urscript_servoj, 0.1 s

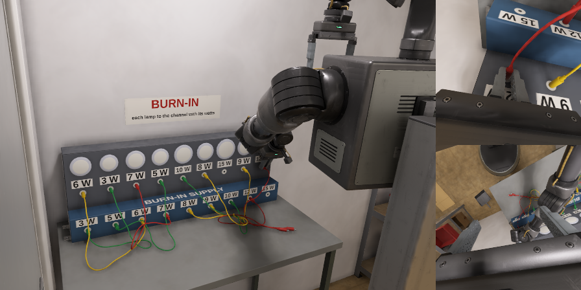R joints 154 -2 -98 103 -56 58 -150, 312 48 635, 0 0 -100, 0 100 0, 110. L joints 57 -1 -56 49 -47 -65 106, 702 58 157, 48 12 -87, -23 97 1, 12. Torso joints 924. Base. Camera -603 600 712, 92 -23 -32, -23 -97 5
servoj([2.6795, -0.0385, -1.7036, 1.7986, -0.9797, 1.0162, -2.6222]) # right
rq_move(0) # right
servoj([0.9907, -0.0134, -0.9723, 0.8636, -0.8217, -1.1376, 1.8543]) # left
rq_move(228) # left
set_torso([0.924])
set_base([0.000, 0.000, 0.0000])

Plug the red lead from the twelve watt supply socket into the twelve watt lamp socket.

servoj([2.6796, -0.0374, -1.7025, 1.8006, -0.9797, 1.0155, -2.6208]) # right
servoj([0.9897, -0.0149, -0.9717, 0.8675, -0.8236, -1.1421, 1.8577]) # left
rq_move(200) # left
